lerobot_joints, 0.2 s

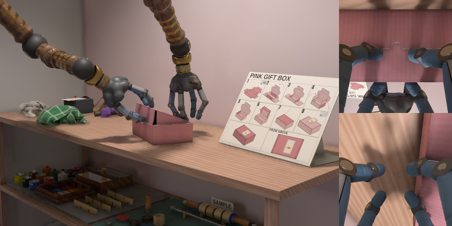R joints 18 82 -125 55 96 -51 -82, 863 -174 82, 15 -3 -99, -55 83 -11, 55, tips 0 -37 179, 37 0 179, 0 37 178, -38 0 179. L joints 21 48 -108 99 -10 -74 43, 670 -134 116, 80 -17 -58, -25 78 -58, 64, tips 0 42 179, 43 1 180, 0 -42 179, -42 -1 179. Torso joints 492. Base. Camera -234 -1665 373, 55 82 -15, 83 -56 0
{"right_j1.pos": 17.5, "right_j2.pos": 81.8, "right_j3.pos": -124.8, "right_j4.pos": 55.4, "right_j5.pos": 95.6, "right_j6.pos": -51.2, "right_j7.pos": -82.4, "right_grip.pos": 28, "right_thumb_x.pos": 0.0, "right_thumb_y.pos": -37.4, "right_thumb_z.pos": 178.8, "right_index_x.pos": 37.4, "right_index_y.pos": -0.3, "right_index_z.pos": 179.0, "right_middle_x.pos": -0.1, "right_middle_y.pos": 37.4, "right_middle_z.pos": 178.2, "right_ring_x.pos": -37.8, "right_ring_y.pos": 0.2, "right_ring_z.pos": 178.7, "left_j1.pos": 21.0, "left_j2.pos": 47.9, "left_j3.pos": -108.0, "left_j4.pos": 99.2, "left_j5.pos": -10.0, "left_j6.pos": -74.5, "left_j7.pos": 42.7, "left_grip.pos": 33, "left_thumb_x.pos": 0.0, "left_thumb_y.pos": 41.7, "left_thumb_z.pos": 178.9, "left_index_x.pos": 42.9, "left_index_y.pos": 0.8, "left_index_z.pos": 180.1, "left_middle_x.pos": -0.4, "left_middle_y.pos": -42.1, "left_middle_z.pos": 179.0, "left_ring_x.pos": -41.7, "left_ring_y.pos": -0.6, "left_ring_z.pos": 178.9, "t1.pos": 491.9, "forward.pos": 0.0, "left.pos": 0.0, "turn_left.pos": 0.0}

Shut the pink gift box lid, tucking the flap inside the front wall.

{"right_j1.pos": 17.5, "right_j2.pos": 81.7, "right_j3.pos": -124.6, "right_j4.pos": 54.9, "right_j5.pos": 95.6, "right_j6.pos": -51.2, "right_j7.pos": -82.9, "right_grip.pos": 29, "right_thumb_x.pos": 0.0, "right_thumb_y.pos": -38.2, "right_thumb_z.pos": 179.2, "right_index_x.pos": 39.8, "right_index_y.pos": 1.3, "right_index_z.pos": 179.7, "right_middle_x.pos": 2.7, "right_middle_y.pos": 39.1, "right_middle_z.pos": 178.6, "right_ring_x.pos": -37.7, "right_ring_y.pos": -0.4, "right_ring_z.pos": 178.7, "left_j1.pos": 20.5, "left_j2.pos": 47.9, "left_j3.pos": -106.4, "left_j4.pos": 99.0, "left_j5.pos": -4.5, "left_j6.pos": -75.4, "left_j7.pos": 40.2, "left_grip.pos": 33, "left_thumb_x.pos": 0.0, "left_thumb_y.pos": 42.0, "left_thumb_z.pos": 178.3, "left_index_x.pos": 41.9, "left_index_y.pos": -0.2, "left_index_z.pos": 179.1, "left_middle_x.pos": -0.1, "left_middle_y.pos": -41.6, "left_middle_z.pos": 178.8, "left_ring_x.pos": -41.3, "left_ring_y.pos": 0.0, "left_ring_z.pos": 178.8, "t1.pos": 491.7, "forward.pos": -0.1, "left.pos": -0.2, "turn_left.pos": 0.0}
